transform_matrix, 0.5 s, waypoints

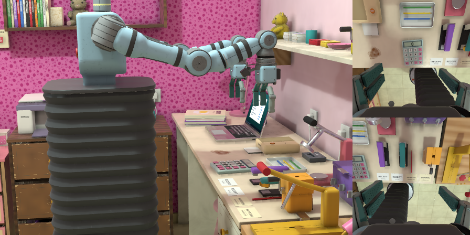R 550 -187 320, 0 0 -100, 3 -100 0, 120. L 552 213 287, 0 0 -100, 0 -100 0, 120. Camera 38 -1960 657, 12 97 -19, 99 -12 -2
right matrix: 1.000 0.027 0.004 0.550 0.027 -1.000 0.000 -0.187 0.004 0.000 -1.000 0.320; gripper: 0.120
left matrix: 1.000 0.000 0.000 0.552 0.000 -1.000 0.000 0.213 0.000 0.000 -1.000 0.287; gripper: 0.120

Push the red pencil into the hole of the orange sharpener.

right matrix: 1.000 0.028 0.002 0.549 0.028 -1.000 -0.002 -0.186 0.001 0.002 -1.000 0.298; gripper: 0.080
left matrix: 0.999 0.000 0.039 0.563 0.000 -1.000 0.003 0.212 0.039 -0.003 -0.999 0.307
